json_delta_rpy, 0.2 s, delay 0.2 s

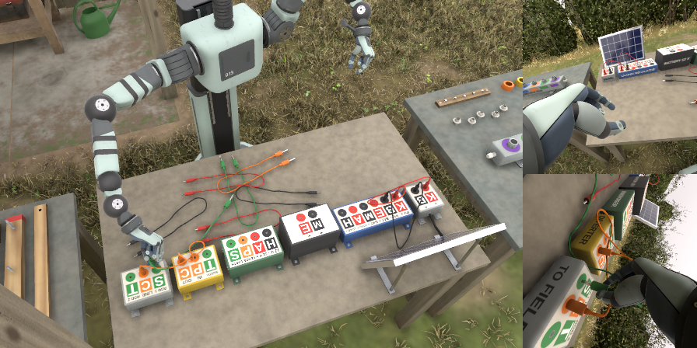R 553 -573 103, 59 -39 -71, 57 82 2, 4, tips 13 28 105, 13 51 106, 6 38 52, -8 36 47. L 346 374 252, 6 -54 -84, -99 -12 0, 14, tips 13 -20 104, 13 -58 105, 6 -37 62, -9 -34 55. Base. Camera 1144 -575 1238, -49 32 -81, 56 83 0

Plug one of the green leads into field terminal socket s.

{"right": {"position": {"x": -0.6, "y": -0.5, "z": -2.2}, "rotation": {"roll": 1.0, "pitch": -0.8, "yaw": 0.0}, "grip": 0.00}, "left": {"grip": 0.17}}
